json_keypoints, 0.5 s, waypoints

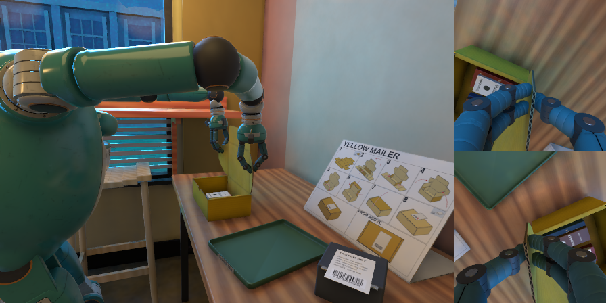R 557 -198 189, 12 9 -99, -83 56 -5, 0, tips 0 -9 145, 12 4 147, -12 7 147. L 612 108 190, 8 -12 -99, 97 23 5, 0, tips 0 8 145, 12 -5 146, -12 -7 147. Base. Camera 84 -851 401, 49 85 -20, 87 -50 3
{"right": {"points": [542.6, -208.6, 307.8, 564.8, -203.5, 189.6, 548.3, -192.3, 188.6], "thumb": [0.0, -8.7, 145.0], "index": [11.5, 4.4, 146.5], "middle": [-11.5, 6.8, 146.8]}, "left": {"points": [602.1, 122.3, 308.4, 621.3, 110.3, 190.2, 601.9, 105.6, 189.2], "thumb": [0.0, 8.4, 144.6], "index": [11.5, -5.2, 146.0], "middle": [-11.5, -6.8, 146.6]}, "base": [0.0, 0.0, 0.000]}

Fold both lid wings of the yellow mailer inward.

{"right": {"points": [533.2, -197.2, 308.7, 549.7, -192.1, 189.5, 538.2, -175.4, 190.4], "thumb": [0.0, 10.9, 133.2], "index": [11.5, -11.1, 138.5], "middle": [-11.5, -10.4, 138.6]}, "left": {"points": [589.0, 114.5, 309.3, 603.8, 104.4, 190.3, 587.4, 93.0, 190.9], "thumb": [0.0, -11.5, 133.8], "index": [11.5, 8.8, 139.0], "middle": [-11.5, 10.5, 138.4]}, "base": [0.2, -0.2, 0.000]}
